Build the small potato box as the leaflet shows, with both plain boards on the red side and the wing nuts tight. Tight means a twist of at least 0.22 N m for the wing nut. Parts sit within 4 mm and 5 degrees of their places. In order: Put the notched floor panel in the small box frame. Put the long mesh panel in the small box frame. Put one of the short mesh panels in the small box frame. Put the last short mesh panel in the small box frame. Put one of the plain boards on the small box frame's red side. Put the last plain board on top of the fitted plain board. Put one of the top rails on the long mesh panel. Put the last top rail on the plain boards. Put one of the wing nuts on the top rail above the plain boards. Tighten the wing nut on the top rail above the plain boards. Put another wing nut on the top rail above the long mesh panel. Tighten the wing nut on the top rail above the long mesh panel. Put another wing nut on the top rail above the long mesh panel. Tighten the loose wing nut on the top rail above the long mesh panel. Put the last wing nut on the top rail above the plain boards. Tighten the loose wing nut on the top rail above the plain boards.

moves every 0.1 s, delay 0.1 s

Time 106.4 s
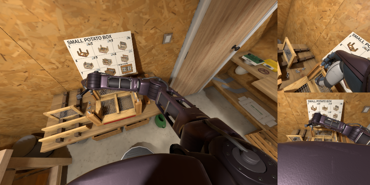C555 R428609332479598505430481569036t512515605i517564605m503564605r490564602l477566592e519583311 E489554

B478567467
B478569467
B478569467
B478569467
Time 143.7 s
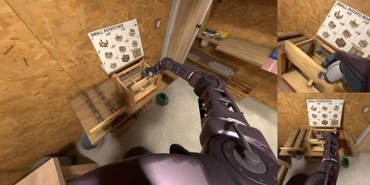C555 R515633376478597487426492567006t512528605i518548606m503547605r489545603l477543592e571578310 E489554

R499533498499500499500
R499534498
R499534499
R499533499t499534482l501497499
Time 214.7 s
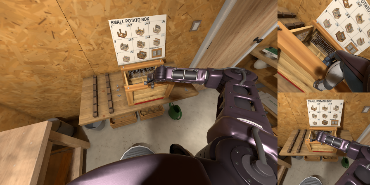C555 R521618355505600501475500597052t512507604i518572605m503572605r489572603l477573592e586562305 E489554

R499474499
R499480499
R499488499
hold
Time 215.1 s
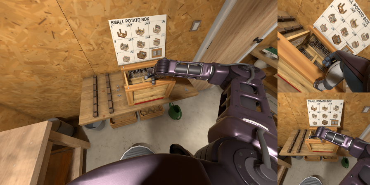C555 R521611355505600501475500597052t512507604i518572605m503572605r489572603l477573592e586558305 E489554

hold
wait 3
Rt500498500i499503500m500496499r500499499
Rt500493501i498508501m500482491r500486496l501494501
Rt500487500i496514499m501470476r501469482l504474496
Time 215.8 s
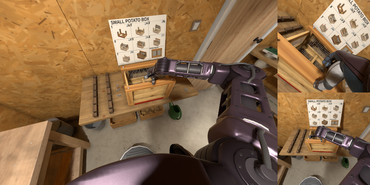C555 R521611355505600501475500597054t512502605i516578606m503560600r489564600l477570592e586558305 E489554

Rt500486499i496514498m502471464r502464463l506460478
Rt500490498m502483471r502477459l504467462
Rr501492475l502485466
Rm500498494l500499480
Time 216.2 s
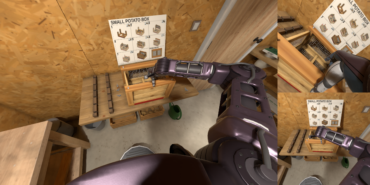C555 R521611355505600501475500597060t512491603i513589604m505537568r491533560l482531558e586558305 E489554

Rm500500495r500500498l500501494
R500499500t500509501i500495501r500500496l500501496
R508496507504504502500t501517501i500488501
R517492516510508503500i500486501
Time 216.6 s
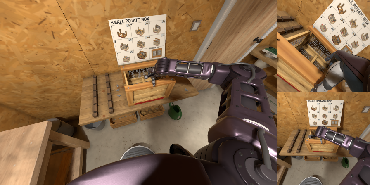C555 R522611357504600503478498597049t513498604i513583605m505537563r491533556l482533550e588558304 E489554

R526488524515512505500t500513500i500487500
R532487528517515506500t500513500i500487500e514501487
R530487527517514506500t500508500i500488500
R526488524515512505500t500505500i500494500
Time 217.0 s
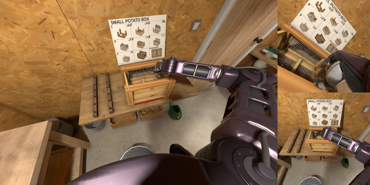C555 R536604371498596528501472596024t513514604i513565605m505537563r492533555l482533550e593559299 E489554

R518492517511509503500t500502500i500496500
R512495511508506502500t500499500i499500500
R506497506505503501500t500505499i500493499m500500499r500501499
Rt500501500i500499500m500499500r500501500
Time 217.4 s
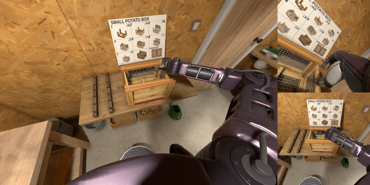C555 R541603376498593538509463592021t513515604i512563605m505537562r492533555l482533550e594560297 E489554

Rt500509499i501491499m500500499r500500499l501500499
Rt500499501i500502501m500500501r500500501l501500500
hold
hold
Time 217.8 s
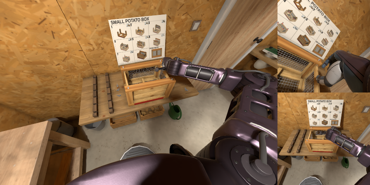C555 R541602376498592538509462592019t513518605i513561606m505536563r492534556l482533550e594560298 E489554

B502499496
B508496484
B517492468
B525488453
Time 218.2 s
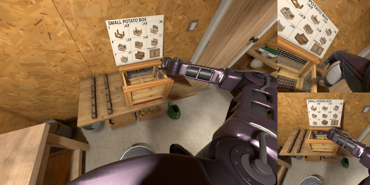C555 R541602376498592538509462592020t513517605i513562606m505537563r492534556l482533550e593560299 E489554

B530485442
B533482436
B534482434
B532483438
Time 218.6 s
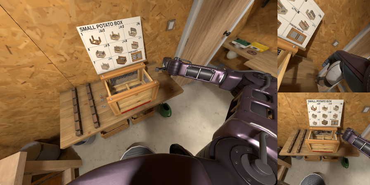C555 R541603376498593538509462592020t513517605i513562606m505537563r492534556l482533550e595560297 E489554

B528486446
B522489458
B514493473
hold
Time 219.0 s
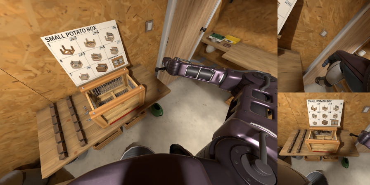C555 R541603375498593538509462592020t513517605i513562606m505537563r492534556l482533550e594560296 E489554

hold
R499500497499501500500 B500500500
R504511502494505500500
R511526508489511501500
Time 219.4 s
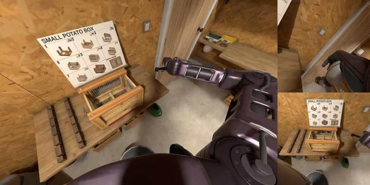C555 R542604377499594535512466593020t513517605i513562606m505537563r492534556l482533550e594561299 E489554

R514540509485516501500
R513549508482518501500
R509553505484519501500e474515518
R504556503487518500500
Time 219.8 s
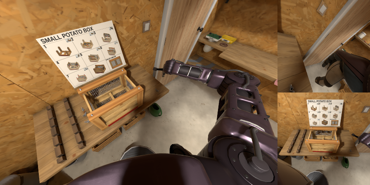C555 R548628379502600508540491591020t513517605i513562606m505537563r492534556l482533550e584566305 E489554

R499556500490516499500
R495556498493515498500
R493550497496513498500
R492542496497510498500
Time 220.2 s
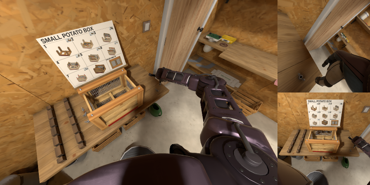C555 R546652378505600497558500581020t513517605i513562606m505537563r492534556l482533550e570579310 E489554

R494530497498507498500
R496520497499505499500
R498509498
hold
